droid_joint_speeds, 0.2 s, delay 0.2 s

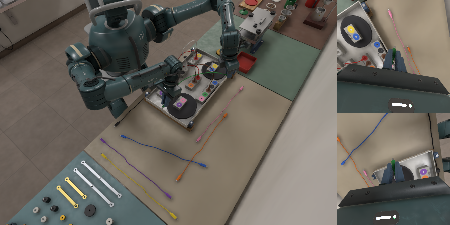R joints 114 13 -100 100 110 -95 -7, 386 -32 161, 2 -23 -97, -100 -2 -2, 9. L joints 125 46 -113 97 101 -94 -75, 487 280 207, 11 20 -97, 87 -50 0, 9. Torso joints 321. Base. Camera 779 -360 924, -39 34 -86, 67 74 0

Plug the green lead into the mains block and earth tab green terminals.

[-0.18, 0.09, 0.31, 0.44, -0.14, 0.52, 0.57, 1.00, -0.16, 0.02, 0.20, -0.38, 0.54, -0.13, -0.57, 1.00, -0.003, 0.000, 0.000, 0.00]
